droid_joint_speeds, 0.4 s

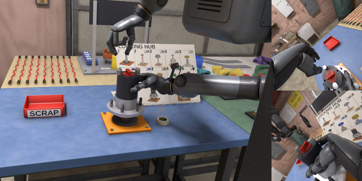R joints -22 3 -32 100 19 -2 54, 474 7 167, 41 88 -26, 91 -42 0, 96, tips 17 -13 122, 29 106 123, 6 107 125, -18 107 121. L joints 118 23 -127 91 -78 72 -34, 490 53 297, 0 0 -100, -37 -93 0, 27, tips 17 -25 124, 25 -68 125, 6 -69 124, -13 -40 67. Torso joints 912. Base. Camera -294 539 505, 76 -55 -36, -56 -83 8

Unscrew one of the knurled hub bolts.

[0.04, -0.06, 0.01, -0.06, -0.01, 0.00, -0.02, 0.00, 0.000, 0.000, 0.000, 0.000, 0.000, 0.000, 0.000, 0.000, 0.000, 0.000, 0.000, 0.000, 0.29, 0.30, -0.16, 0.73, -1.15, -0.96, -0.78, 0.72, 0.000, 0.000, 0.000, 0.000, 0.000, 0.000, 0.000, 0.000, 0.000, 0.000, 0.000, 0.000, -0.002, 0.000, 0.000, 0.000]
